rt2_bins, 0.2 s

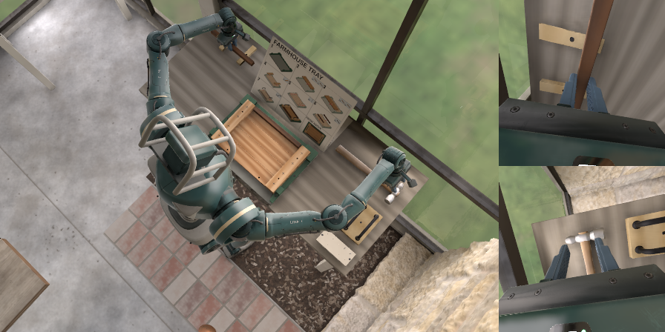R 629 -436 114, 9 -37 -93, -98 -20 -2, 44. L 505 471 67, 1 0 -100, -99 -16 -1, 18. Base. Camera 24 -462 1744, 12 26 -96, 80 -60 -6

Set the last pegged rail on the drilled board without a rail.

0 128 128 128 128 128 128 154 117 120 146 128 128 128 255 128 128 128
